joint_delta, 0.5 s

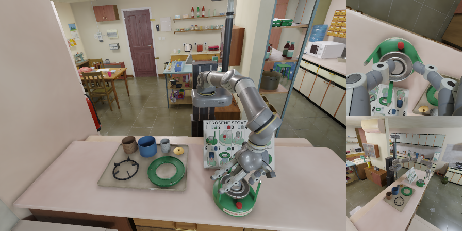R joints -16 70 -43 33 5 102 41, 824 50 1169, 1 -6 -100, 20 -98 6, 32, tips 0 -29 176, 30 119 162, 0 27 178, -30 125 157. Torso joints 954. Base. Camera 1284 -190 1761, -86 -6 -51, -3 100 -7

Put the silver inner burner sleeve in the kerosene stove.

R500500500500500500500620t500437501i500476514m500560501r500466522 B500500500
